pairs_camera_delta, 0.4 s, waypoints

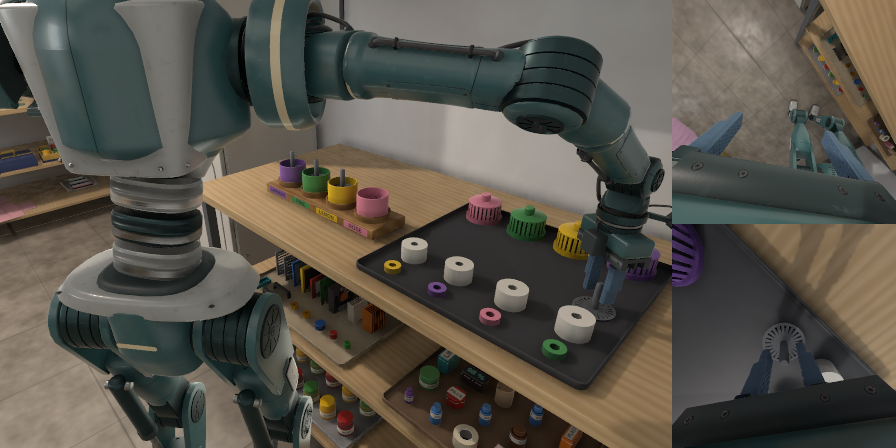R 450 112 764, 2 90 44, 13 44 -89, 34. L -504 -212 986, 2 89 45, 99 6 -16, 110. Base. Camera 502, -2 -89 -45

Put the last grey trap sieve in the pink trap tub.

R: position x=-1 y=+1 z=+2 rotation rx=+0.1 ry=+0.0 rz=-0.1 grip=-34 | L: position x=+0 y=+0 z=+0 | base forward=+0 left=+0 turn_left=+0.0
